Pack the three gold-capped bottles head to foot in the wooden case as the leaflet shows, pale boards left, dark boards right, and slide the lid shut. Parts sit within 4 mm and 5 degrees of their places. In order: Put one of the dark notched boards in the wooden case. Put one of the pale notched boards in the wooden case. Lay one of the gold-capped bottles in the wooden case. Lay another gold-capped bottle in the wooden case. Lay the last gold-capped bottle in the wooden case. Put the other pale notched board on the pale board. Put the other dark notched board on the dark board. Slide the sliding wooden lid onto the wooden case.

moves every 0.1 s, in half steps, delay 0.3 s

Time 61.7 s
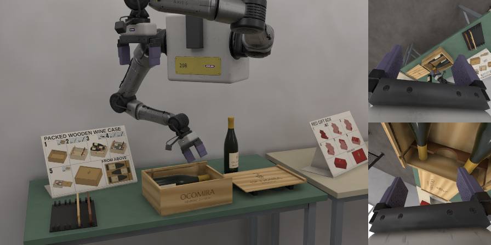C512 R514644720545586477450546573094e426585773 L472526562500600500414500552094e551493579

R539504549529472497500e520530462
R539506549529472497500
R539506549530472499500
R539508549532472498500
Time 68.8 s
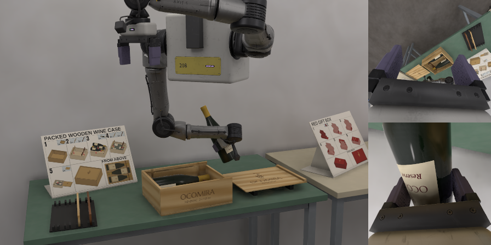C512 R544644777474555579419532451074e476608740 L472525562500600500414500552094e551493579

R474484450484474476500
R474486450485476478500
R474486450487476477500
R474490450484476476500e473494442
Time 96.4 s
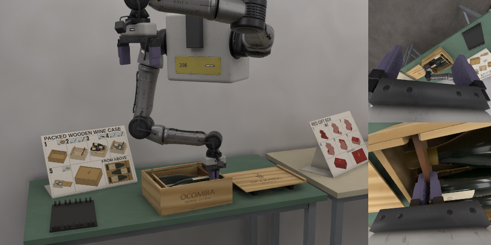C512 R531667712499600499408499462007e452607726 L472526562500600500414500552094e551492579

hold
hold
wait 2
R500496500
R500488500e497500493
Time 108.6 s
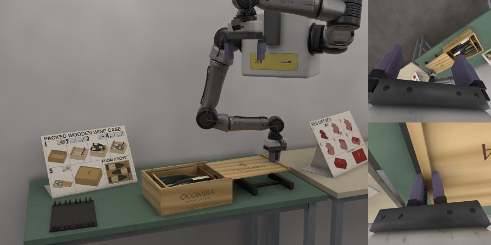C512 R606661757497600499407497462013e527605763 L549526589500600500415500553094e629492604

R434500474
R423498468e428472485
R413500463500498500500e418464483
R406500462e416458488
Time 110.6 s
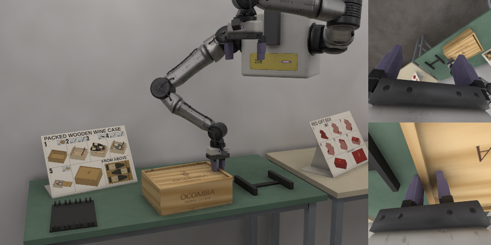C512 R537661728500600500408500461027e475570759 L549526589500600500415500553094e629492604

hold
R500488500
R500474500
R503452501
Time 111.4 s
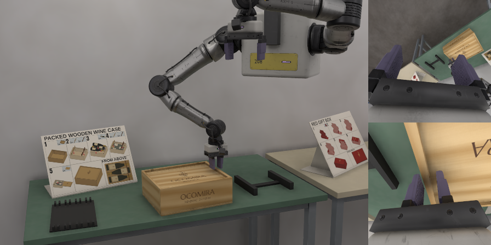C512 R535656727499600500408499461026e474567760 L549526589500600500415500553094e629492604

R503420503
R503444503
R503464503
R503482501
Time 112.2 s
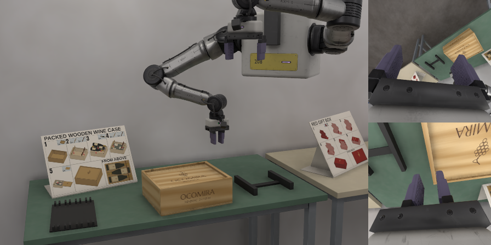C512 R536628728500600500408499461026e468556764 L549526589500600500415500553094e629493604

hold
hold
hold
hold
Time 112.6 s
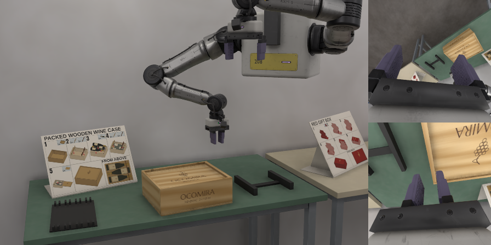C512 R536628728499600500408499461026e468556764 L549526589500600500415500553094e629493604

hold
hold
hold
hold
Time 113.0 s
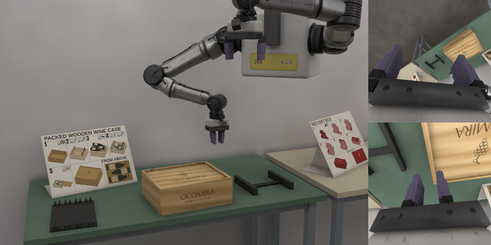C512 R536628728499600500408499461026e468556764 L549526589500600500415500553094e629493604

done
